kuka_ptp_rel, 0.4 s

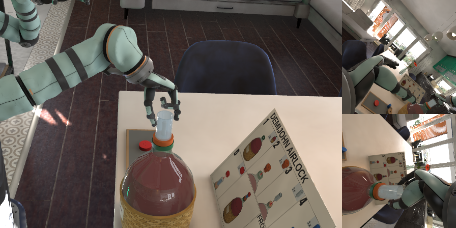R joints 73 87 -41 79 97 -86 16, 590 -522 359, 7 -43 -90, 98 20 -2, 28, tips 11 11 104, 12 67 105, 5 37 55. L joints 57 24 -21 138 46 -90 153, 457 -14 449, 27 -96 2, -96 -27 5, 81, tips 13 10 103, 18 -89 104, 3 -89 105. Torso joints 208. Base. Camera 319 -1214 884, 31 76 -57, 94 -32 9

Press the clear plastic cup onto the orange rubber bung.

R: PTP_REL {A1 0.40, A2 -0.78, A3 -0.44, A4 1.28, A5 1.79, A6 2.65, A7 -5.29}
R: GRIP(27.7)
R: SET_thumb({thumb_x -0.1, thumb_y 2.2, thumb_z 0.1})
R: SET_index({index_x 0.1, index_y -2.9, index_z 0.0})
R: SET_middle({middle_x 0.0, middle_y -0.3, middle_z 4.5})
L: PTP_REL {A1 -0.14, A2 -0.05, A3 -0.13, A4 -0.12, A5 -0.21, A6 0.22, A7 -0.13}
